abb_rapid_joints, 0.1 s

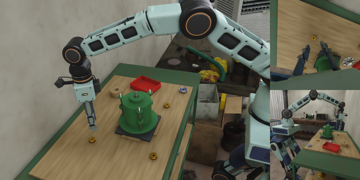R joints -26 49 -10 62 8 70 -18, 624 220 115, 1 0 -100, 55 -83 0, 46. Torso joints 375. Base. Camera 203 735 683, 35 -75 -57, -92 -37 -7
MoveAbsJ [-25.7,48.7,-10.4,62.0,8.2,69.6,-17.5], vmax, fine, tool0;
g_MoveTo 46.0;
Set_torso [375.5];
Set_base [0.0,0.0,0.0];

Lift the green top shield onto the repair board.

MoveAbsJ [-26.0,43.7,-12.1,62.8,8.4,74.4,-11.6], vmax, fine, tool0;
g_MoveTo 69.8;
Set_base [0.0,0.2,0.0];
